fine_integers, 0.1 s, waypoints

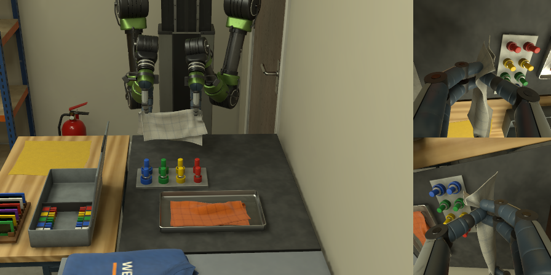R 461 -158 1024, 13 0 -99, -99 7 -13, 0, tips 0 -3 140, 12 6 144, -12 3 145. L 461 21 1014, 13 -1 -99, 99 -4 13, 0, tips 0 4 141, 12 -7 144, -12 -6 144. Base. Camera 2284 -63 1868, -88 6 -46, 6 100 2
46127,-15804,102394,-20724,22324,-1381,0,0,-280,14022,1151,560,14413,-1152,346,14510,46060,2075,101438,21908,21119,1293,0,0,434,14097,1151,-698,14378,-1151,-642,14380,0,0,0

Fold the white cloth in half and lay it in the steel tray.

53429,-12810,103385,-20441,22026,-1868,0,0,1369,13075,1151,-976,13621,-1152,-1530,13482,53392,5092,102321,21500,21017,1849,0,0,-1454,12944,1151,889,13617,-1152,961,13600,-21,-5,1
